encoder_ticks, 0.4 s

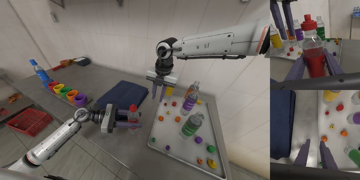R joints 119 3 -123 74 -56 71 74, 520 -16 156, 7 -2 -100, -29 -96 0, 29. L joints -2 37 -12 118 -76 54 -66, 395 59 109, 25 -95 -17, -97 -25 0, 50. Torso joints 347. Base. Head 14 40. Camera 153 20 506, 74 18 -64, 24 -97 0
3404,2084,646,2891,1413,2856,2891,29,2024,2473,1907,3389,1183,2658,1302,50,347,0,0,2048,2204,2504

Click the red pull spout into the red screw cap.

3274,2144,651,2795,1313,2803,2473,29,2025,2473,1907,3389,1182,2657,1302,46,347,0,0,2048,2206,2504
